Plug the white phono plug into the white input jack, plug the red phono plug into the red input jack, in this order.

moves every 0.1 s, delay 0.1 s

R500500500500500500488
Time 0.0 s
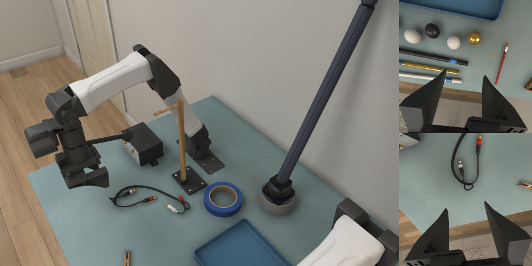C541 R433681408502600499559498419075 L520682291499600502560502420075

R503500500498495500500
R507500500496487500473
R512502503494477500500
R516503507492468500486
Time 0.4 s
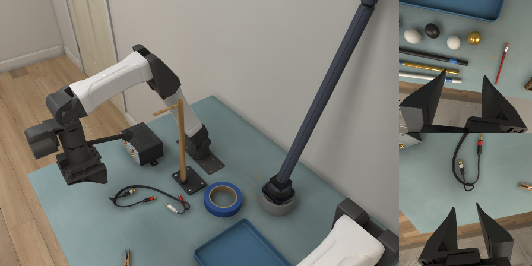C541 R434682409503600499564497423044 L520682291499600502560502420075

R517501508490461500500
R516501508489456501496
R515504507488452501500
R515507507488450500500
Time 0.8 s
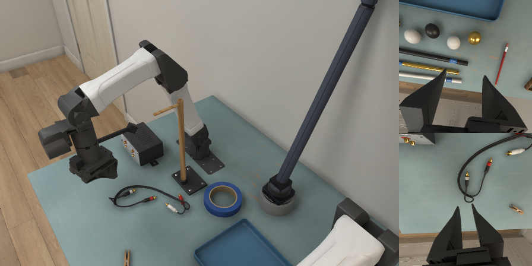C541 R439684413507600497583492444026 L520682291499600502560502420075

R515509506487449500500
R514509505486449501500
R514509504485449501500
R515509503485449502500
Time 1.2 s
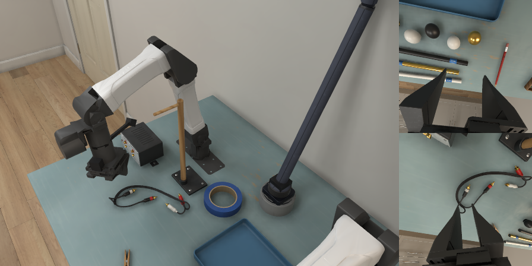C541 R446688418513599493598486489026 L520682291499600502560502420075

R515509501484449502500
R516510499484449503500
R517510498483449503500
R517510496483449503500
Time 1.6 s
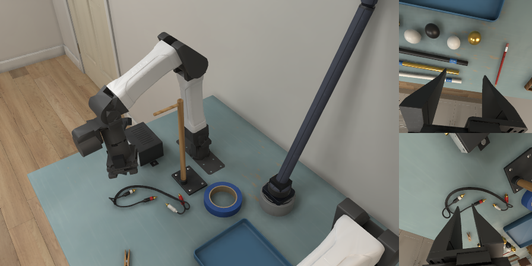C541 R450690420518598490595486527026 L520682291499600502560502420075

R518510495482450503500
R519511494482450503500
R518512493482454503500
R517514492484459503500
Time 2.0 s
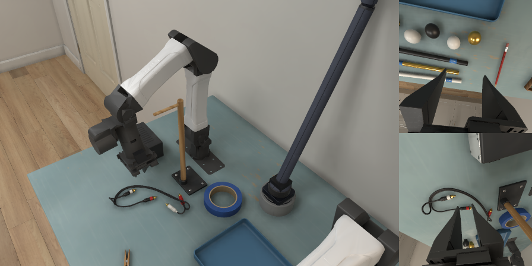C541 R456694422523597487576491565026 L520682291499600502560502420075

R513519491487467502500
R509524492491475500500
R505522492493483499500
R501516492
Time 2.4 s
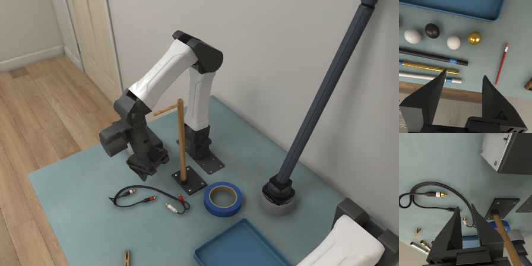C541 R461700422528595486553497585026 L520682291499600502560502420075

hold
R500508494
R501507496498497499500
R501509498500496499500
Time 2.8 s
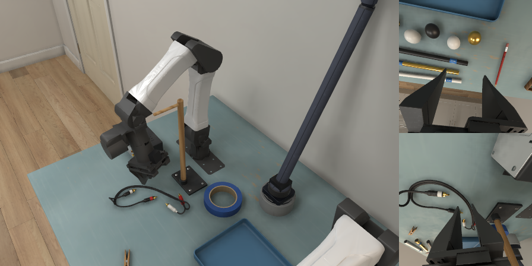C541 R460701421527595485549500587026 L520682291499600502560502420075

R500513499502495501500
R499518500503493501500
R499522500503492502500
R499523500
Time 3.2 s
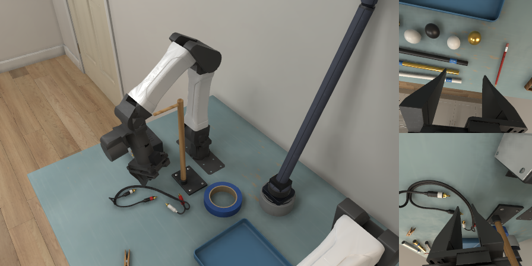C541 R460703421528595486547499588026 L520682291499600502560502420075

R499521500
R498517499
hold
R497509499500497502500
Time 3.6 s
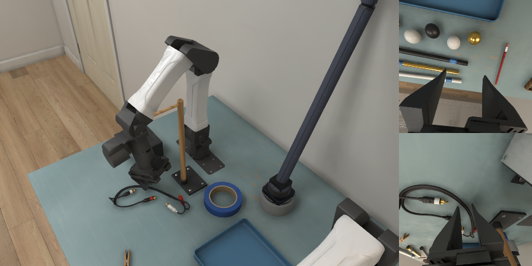C541 R461707421528595488544498590026 L520682291499600502560502420075

R498508500501497502474
hold
hold
hold
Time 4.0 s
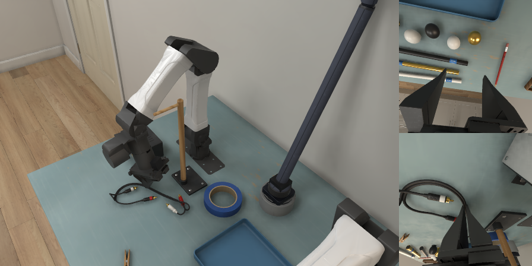C541 R460707421528595488544498590004 L520682291499600502560502420075

hold
hold
hold
hold
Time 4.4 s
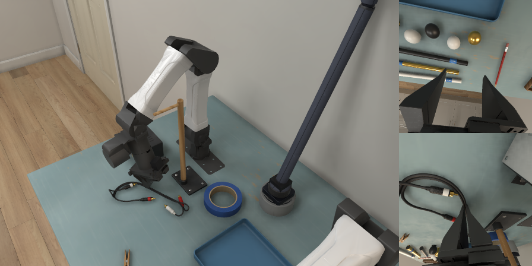C541 R460707421528595488544498590004 L520682291499600502560502420075

hold
hold
hold
hold
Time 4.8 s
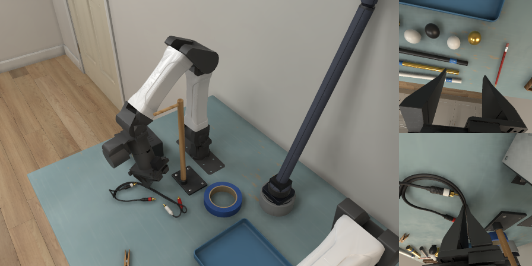C541 R460707421528595488544498590004 L520682291499600502560502420075

hold
hold
hold
hold
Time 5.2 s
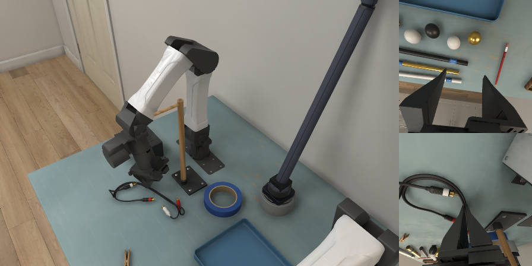C541 R460707421528595488544498590004 L520682291499600502560502420075

hold
hold
hold
hold
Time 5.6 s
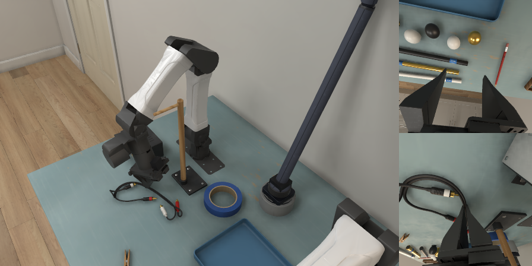C541 R460707421528595488544498590004 L520682291499600502560502420075

hold
hold
hold
hold
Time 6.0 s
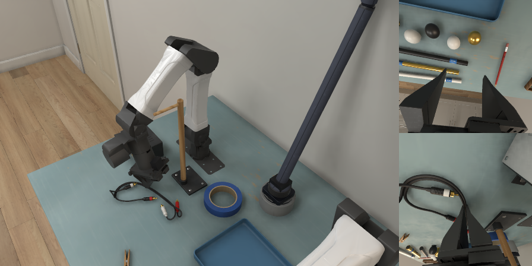C541 R460707421528595488544498590004 L520682291499600502560502420075

hold
hold
hold
hold
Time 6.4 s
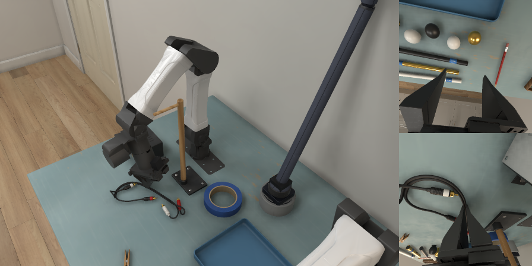C541 R460707421528595488544498590004 L520682291499600502560502420075

hold
hold
hold
hold
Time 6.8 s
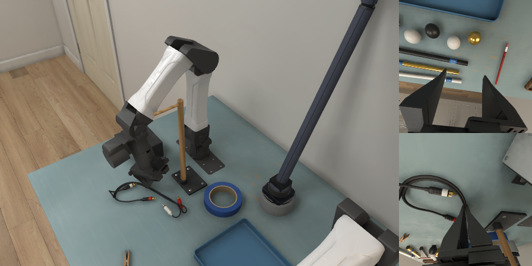C541 R460707421528595488544498590004 L520682291499600502560502420075

hold
hold
hold
hold
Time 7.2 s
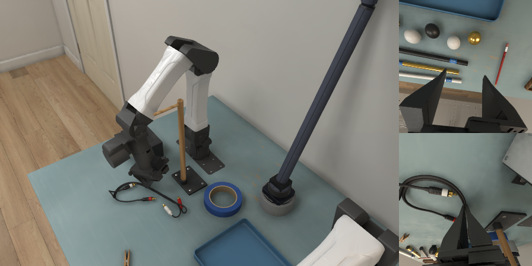C541 R460707421528595488544498590004 L520682291499600502560502420075

hold
hold
hold
hold
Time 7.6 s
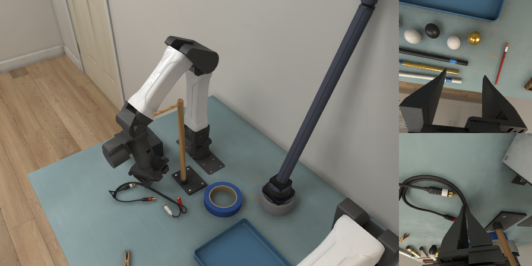C541 R460707421528595488544498590004 L520682291499600502560502420075

hold
hold
hold
hold
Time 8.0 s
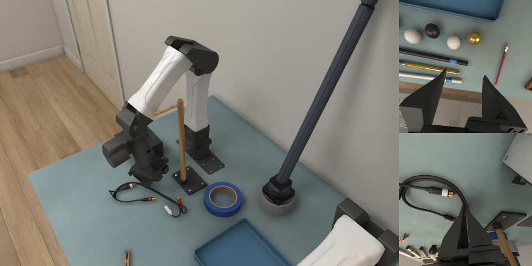C541 R460707421528595488544498590004 L520682291499600502560502420075

hold
hold
hold
hold
